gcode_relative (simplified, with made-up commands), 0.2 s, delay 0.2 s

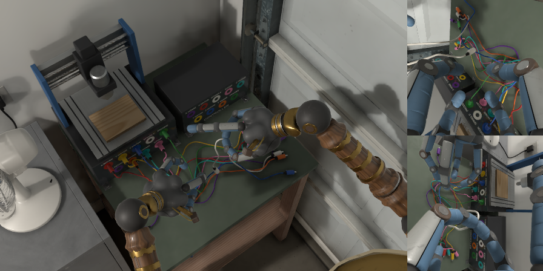R 686 -238 1126, 57 50 -65, 78 -59 22, 0, tips 0 -6 164, 126 0 173, 0 9 164, -115 0 177. L 703 -119 987, 25 -72 -65, -82 20 -54, 61, tips 0 41 179, 41 0 179, 0 -40 178, -40 0 178. Base. Camera 158 167 2301, 42 -27 -87, -58 -81 -3

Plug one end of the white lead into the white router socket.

T2 G91 G1 X0.0 Y0.0 Z0.0 A0.0 B0.0 C0.0 S60.9
